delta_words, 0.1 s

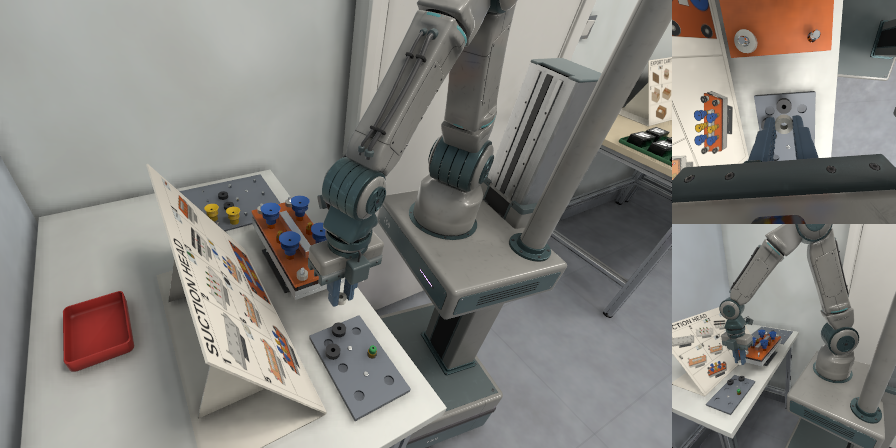R 43 510 434, 0 100 1, 87 0 49, 20. Base. Camera 621, 4 63 78, 100 -7 0

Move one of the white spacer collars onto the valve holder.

R right 7 down 30 near 56 tipaway 0 close 20 B500500500
